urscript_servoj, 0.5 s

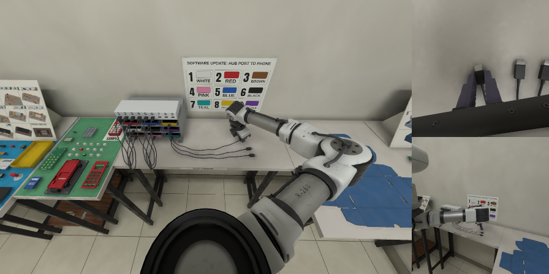R joints 63 94 -105 101 71 -79 106, 764 -190 15, 15 -30 -94, -90 -43 0, 16. Torso joints 646. Base. Head 0 49. Camera 248 0 615, 66 0 -75, 0 -100 0
servoj([1.0983, 1.6340, -1.8330, 1.7589, 1.2424, -1.3834, 1.8575])
rq_move(219)
set_torso([0.646])
set_base([0.000, 0.000, 0.0000])
set_head([-0.0017, 0.8500])

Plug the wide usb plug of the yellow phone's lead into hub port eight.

servoj([1.1026, 1.6779, -1.7874, 1.7862, 1.2898, -1.4168, 1.8516])
rq_move(255)
set_base([0.000, 0.000, 0.0001])
set_head([-0.0038, 0.8496])
